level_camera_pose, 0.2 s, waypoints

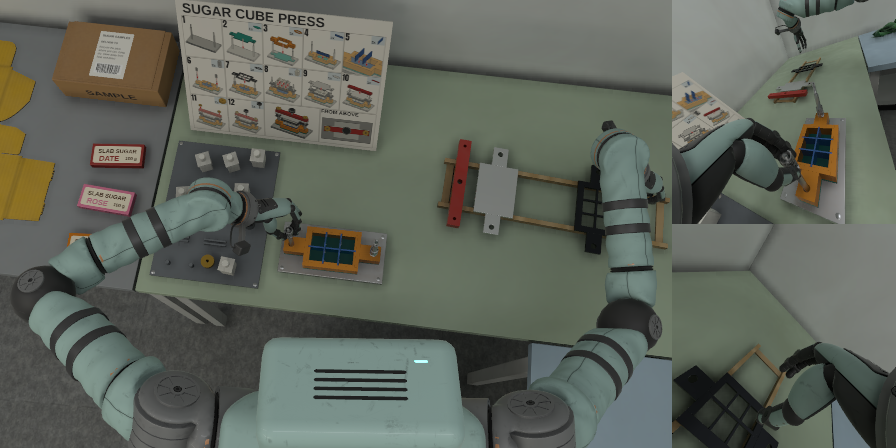R 577 1115 407, 0 100 0, 98 0 -19, 54, tips 13 6 105, 18 72 106, 4 73 105. L -92 1117 327, 22 93 -29, -79 -1 -62, 9, tips 13 -28 104, 20 -49 105, 6 -50 105. Base. Camera 1234, 0 96 29, 100 0 0
R644779352500600500598500481054t500500500i500500500m500500500 L477779332522593471421499438009t500500500i500500500m500500500 B500500500

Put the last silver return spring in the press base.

L477783332525591468421500438000t502486495i499507498m499506497
